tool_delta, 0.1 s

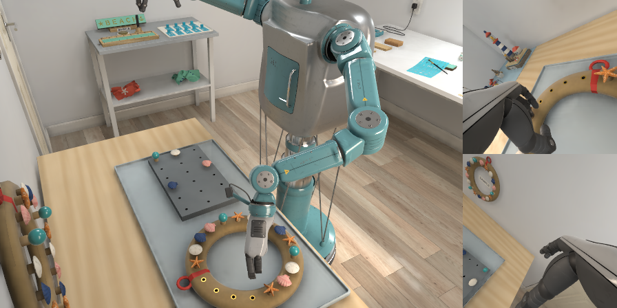R -225 285 1232, 0 100 0, -89 0 -45, 96, tips 15 -12 123, 21 106 124, 4 106 125. L 54 751 593, 2 100 3, 10 -3 99, 25, tips 17 -19 107, 16 -74 108, 7 -44 73. Base. Camera 820, 0 57 82, 100 0 0

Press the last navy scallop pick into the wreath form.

L534539501500500504501t500500500i500500500m499500501
